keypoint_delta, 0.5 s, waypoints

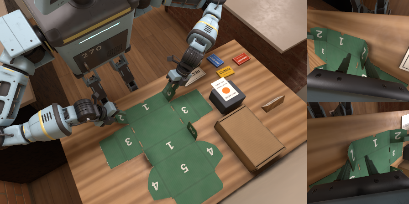R -205 824 370, 44 86 25, 75 -50 43, 41. L 31 823 505, -45 86 -25, 74 51 43, 41. Base. Camera 1668, -5 88 47, 100 6 0

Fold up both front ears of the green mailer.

R575506543462506478464531479 L426505457539508523538533522
